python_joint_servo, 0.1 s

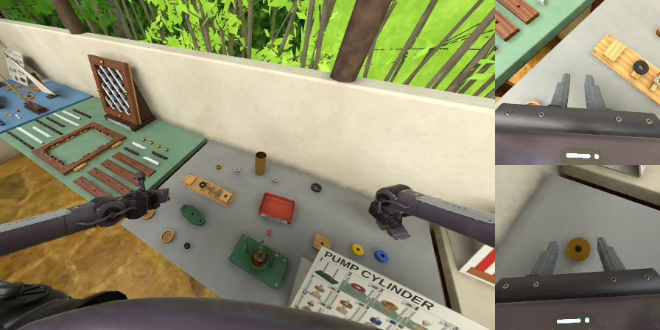R joints 74 60 -114 78 -63 -44 17, 453 -566 48, 10 -70 -71, -99 -13 0, 58. L joints 24 85 -64 111 -6 -36 -80, 493 418 98, 69 17 -71, 24 -97 0, 22. Torso joints 821. Base. Camera 134 8 711, 67 7 -74, 10 -99 0
right.servo_j([1.295, 1.040, -1.994, 1.362, -1.106, -0.775, 0.303])
right.gripper.move(0.058)
left.servo_j([0.412, 1.483, -1.119, 1.945, -0.097, -0.628, -1.393])
left.gripper.move(0.022)
torso.move(0.821)
base.move(0.000, 0.000, 0.000)

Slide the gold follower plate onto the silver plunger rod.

right.servo_j([1.290, 1.001, -2.060, 1.295, -1.028, -0.733, 0.287])
left.servo_j([0.413, 1.484, -1.118, 1.946, -0.100, -0.628, -1.391])
torso.move(0.820)
